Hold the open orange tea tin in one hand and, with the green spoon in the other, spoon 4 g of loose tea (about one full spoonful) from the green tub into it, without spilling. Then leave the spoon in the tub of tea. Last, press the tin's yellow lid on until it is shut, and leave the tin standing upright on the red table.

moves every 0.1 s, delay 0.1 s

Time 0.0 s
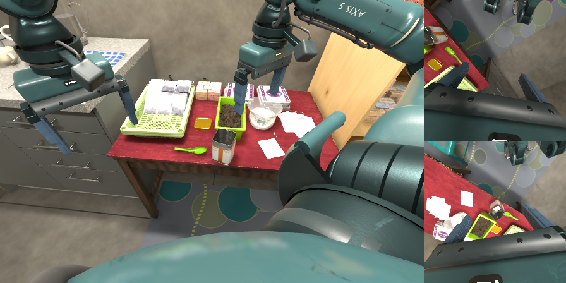C546 R523561342500600501423500437110e593529325 L447560311501600500422500437110e401516253

hold
R500502500 L500502500
R500507500e500506500 L500507500e500506500
R500513500e500513500 L500513500e500513500
R500519500e500519500 L500519500e500519500
R500524500e500522500 L500524500e499523500
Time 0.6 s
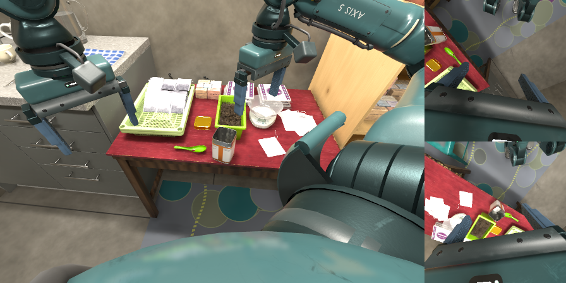C546 R527566348500600501422500437110e597534330 L450565318501600500422500438110e403521260

R500526500e501523500 L500526500e499524500
R500523500e500522500 L500523500e500522500
R500521500e500522500 L500521500e500521500
R500520500e500521500 L500520500e500520500
R500520500e500520500 L500520500e500520500
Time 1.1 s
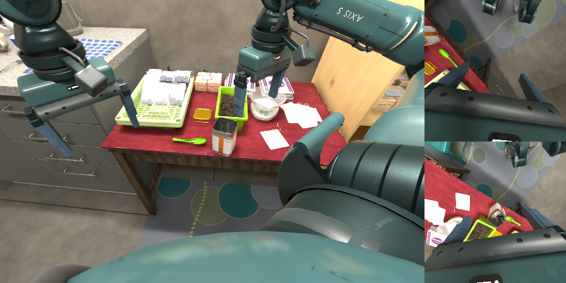C547 R527568342500600501422500437110e597535324 L451567312501600500422500437110e404522254

R500519500e500520500 L500520500e500520500
R500520500e500520500 L500520500e500521500
R500521500e500521500 L500521500e500521500
R500520500e500521500 L500520500e500521500
R500521500e500521500 L500520500e500521500
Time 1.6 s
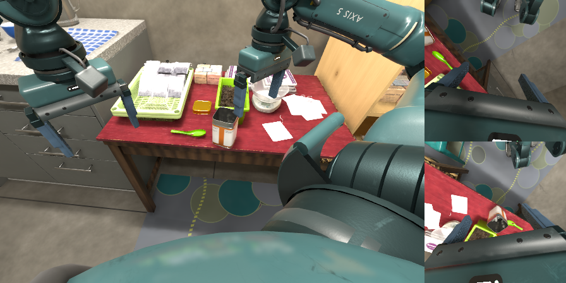C546 R525564345500600501422500437110e595531326 L449564314501600500422500437110e402518256

R500520500e500520500 L500520500e500520500
R500520500e500520500 L500520500e500520500
R500519500e500520500 L500519500e500519500
R500517500e500518500 L500517500e501518500
R500512500e499515500 L500512500e501515500
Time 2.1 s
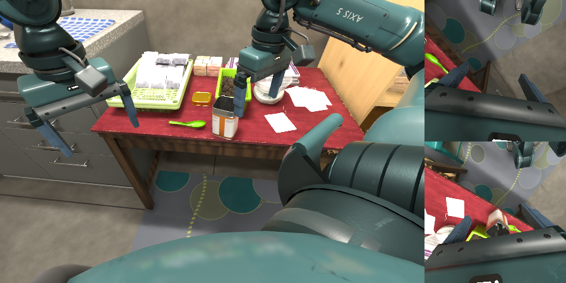C546 R524563348500600501422500437110e594530330 L448562318501600500422500438110e401517260

L500505500
hold
R500500500
hold
hold
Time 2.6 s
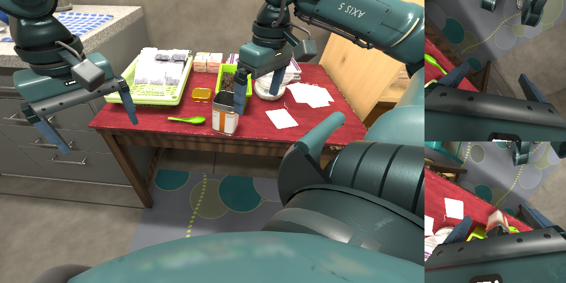C547 R528564345500600501422500437110e598533327 L452563315501600500422500438110e405520257

R497501502500505500460
R493501504499512500460
R486501508499522500460
R481501511498531500460
R476502513498539500460
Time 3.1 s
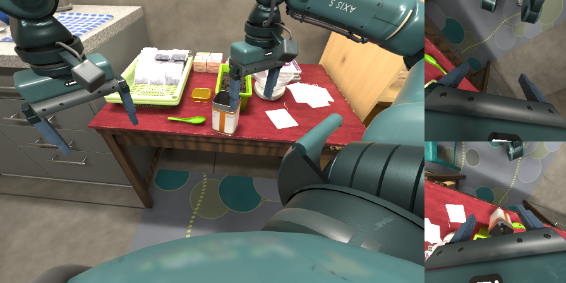C547 R523565348500600499407499463081e594528329 L452563315501600500422500438110e405520257

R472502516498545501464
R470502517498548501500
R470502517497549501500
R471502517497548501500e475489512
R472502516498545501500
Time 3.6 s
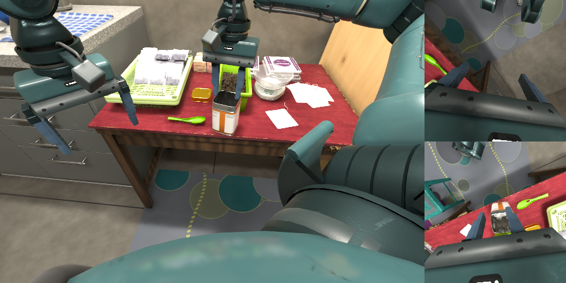C547 R509565355496600496407498537045e584519335 L452563315500600500422500438110e405520257

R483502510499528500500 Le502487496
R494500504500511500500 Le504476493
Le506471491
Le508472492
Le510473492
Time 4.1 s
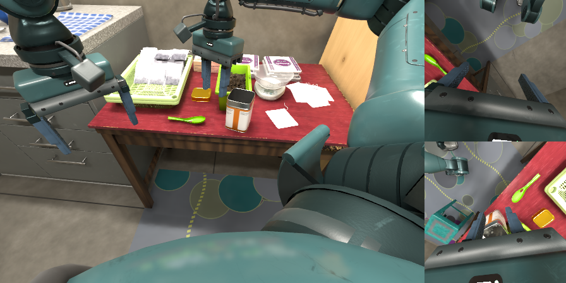C547 R503566359494600496425499566045e577516338 L452563315500600500422500438110e406512254

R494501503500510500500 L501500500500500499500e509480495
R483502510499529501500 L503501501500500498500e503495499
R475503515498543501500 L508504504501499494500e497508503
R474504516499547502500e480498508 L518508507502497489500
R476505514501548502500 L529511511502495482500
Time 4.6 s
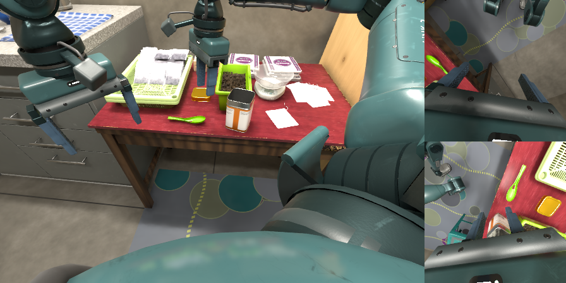C547 R495566363491600497461499592045e572514339 L454564316506600501423506437110e409506253

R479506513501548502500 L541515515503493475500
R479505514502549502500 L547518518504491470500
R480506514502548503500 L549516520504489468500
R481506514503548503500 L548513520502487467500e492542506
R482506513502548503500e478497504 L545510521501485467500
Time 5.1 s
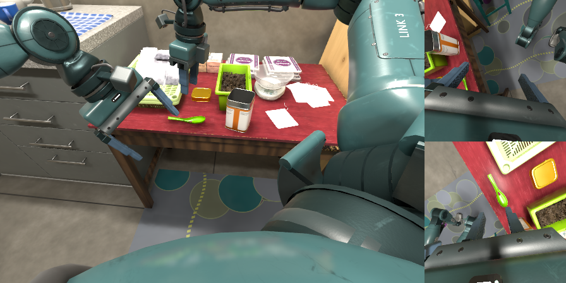C547 R484569371489599508546498589045e563512342 L477572324552585510446542427110e404522257

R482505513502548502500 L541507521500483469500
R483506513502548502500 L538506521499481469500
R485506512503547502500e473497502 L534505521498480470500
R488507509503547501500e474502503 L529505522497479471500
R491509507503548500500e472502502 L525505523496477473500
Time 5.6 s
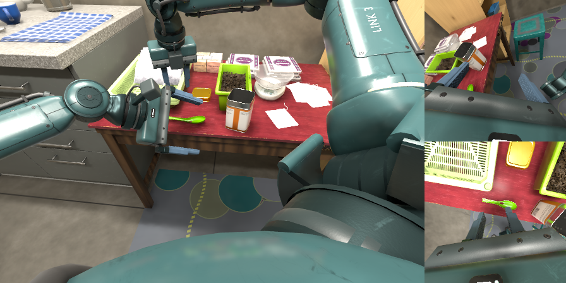C547 R475572377497598519597499523045e549510343 L497575336582547532500556417110e403544259

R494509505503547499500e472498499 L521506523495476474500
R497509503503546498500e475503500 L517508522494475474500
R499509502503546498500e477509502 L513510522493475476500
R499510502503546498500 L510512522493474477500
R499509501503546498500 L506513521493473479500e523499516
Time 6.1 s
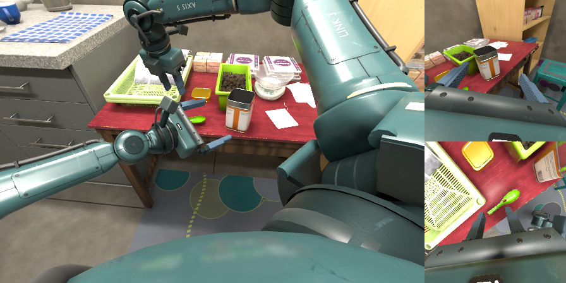C547 R473577379516597518581497442045e536512344 L506579347575515564558533425110e409556262

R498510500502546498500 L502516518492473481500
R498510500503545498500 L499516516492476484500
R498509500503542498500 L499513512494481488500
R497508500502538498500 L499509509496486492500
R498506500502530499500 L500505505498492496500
